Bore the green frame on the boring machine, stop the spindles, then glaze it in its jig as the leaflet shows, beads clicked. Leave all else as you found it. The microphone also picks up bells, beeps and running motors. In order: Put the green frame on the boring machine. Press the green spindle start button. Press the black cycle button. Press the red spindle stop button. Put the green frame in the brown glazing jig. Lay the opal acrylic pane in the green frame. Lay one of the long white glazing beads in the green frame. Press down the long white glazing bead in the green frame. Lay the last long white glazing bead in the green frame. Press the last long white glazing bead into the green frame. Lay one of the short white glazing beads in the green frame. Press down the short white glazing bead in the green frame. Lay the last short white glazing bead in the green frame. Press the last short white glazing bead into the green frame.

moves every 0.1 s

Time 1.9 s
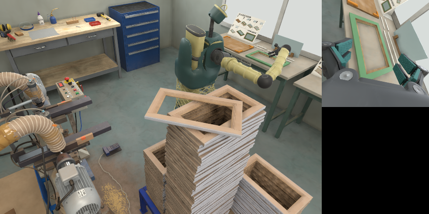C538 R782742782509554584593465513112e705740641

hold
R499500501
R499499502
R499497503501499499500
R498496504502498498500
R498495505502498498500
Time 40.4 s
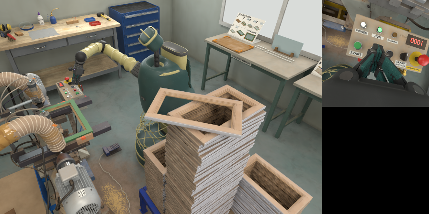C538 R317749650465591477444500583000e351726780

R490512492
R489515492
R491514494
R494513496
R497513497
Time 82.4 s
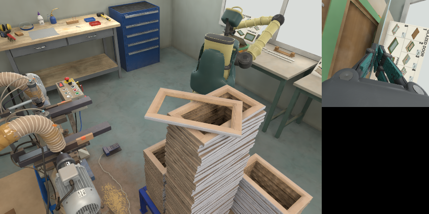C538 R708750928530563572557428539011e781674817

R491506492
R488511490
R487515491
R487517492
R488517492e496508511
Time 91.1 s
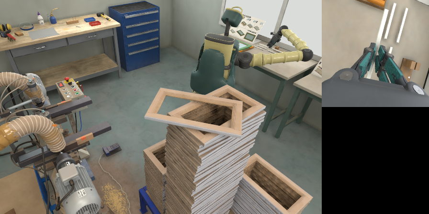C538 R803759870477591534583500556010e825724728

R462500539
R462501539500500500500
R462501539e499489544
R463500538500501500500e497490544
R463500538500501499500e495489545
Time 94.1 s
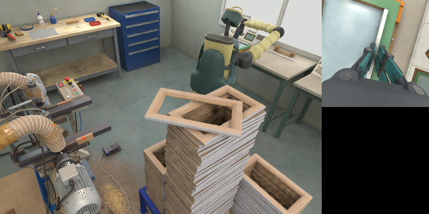C538 R729768950480593531584500554010e795708825

R499500506
R497502505502501500500
R499504502504501502500
R500504501505500503500
R502503501503498502500
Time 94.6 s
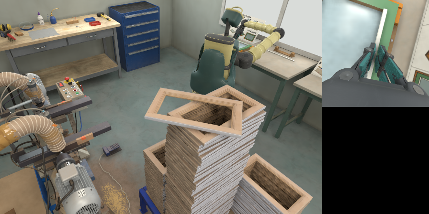C538 R729770951477591535584500555010e797710824

R502501501501497501515
R501500501501498500508
R501500501
hold
R502499496
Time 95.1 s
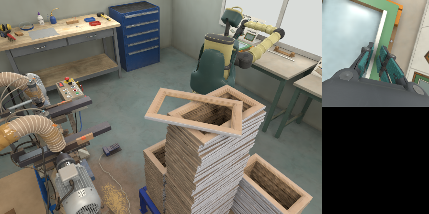C538 R729770952476591535582500557019e797711824

R506496490
R508494486
R508494486
R506496491
R503498496
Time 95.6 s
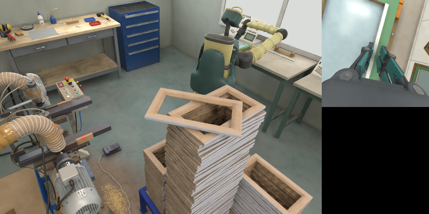C538 R733768946476590535582500557019e801710817

R500500499499500500500
R499500500
R499500500500500500481
hold
hold
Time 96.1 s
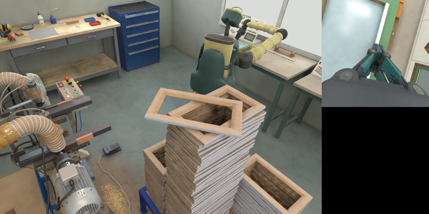C538 R733768945476591535582500557000e801710817

hold
R500501500
R500505500
R500508500
R500509500
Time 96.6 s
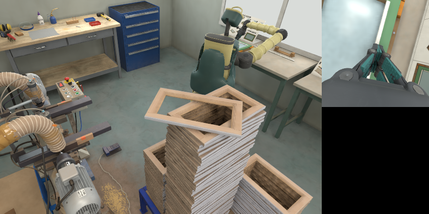C538 R733770945476591535582500557000e801711818

R499507500
hold
hold
R499494500
R501480499500500500524
R507466494
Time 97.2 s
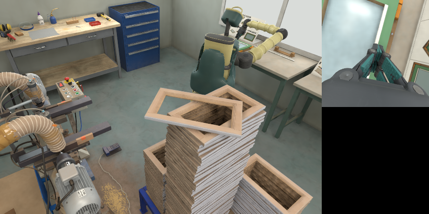C538 R734767945476591535582500557000e801709817

R515462486
R526476477
R535492470
R539500467500500500500
R539501466
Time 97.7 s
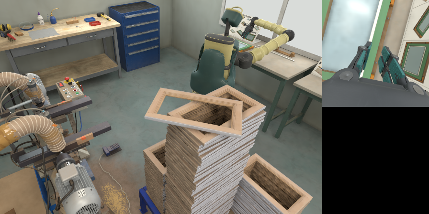C538 R751756930477590536583499556030e810706800

R538501466500500499500
R538501467
R538501467
R539501466e516513459
R539501466
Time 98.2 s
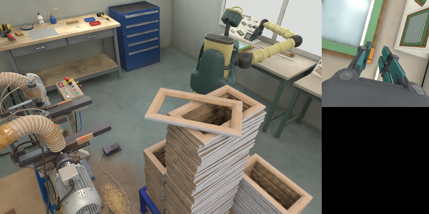C538 R772757911477590536583498556030e819711777

R538502466500500499500
R538501466
R538500466
R538501467
R538502467
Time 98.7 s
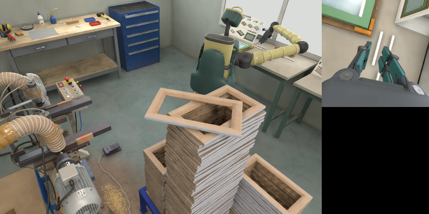C538 R792757894478590537583497556030e824717754

R538502467500500499500
R539501466
R538501466e502515467
R538501467499500499500
R537501468
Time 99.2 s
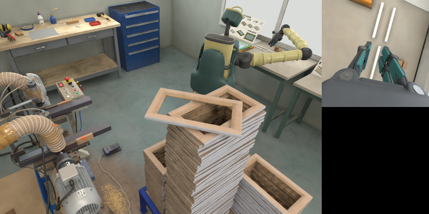C538 R815758874479590537583496556030e825724735

R534500470500500499500
R528500475
R521501482
R510501491
hold
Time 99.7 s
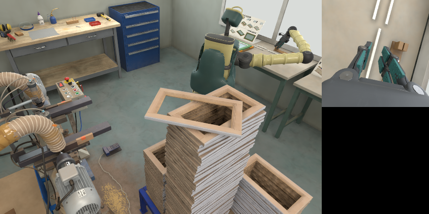C538 R827759864480590538582495556030e824727724

hold
R499499501
R500501500500500500503
R504511496499500501500
R509523492498500502495
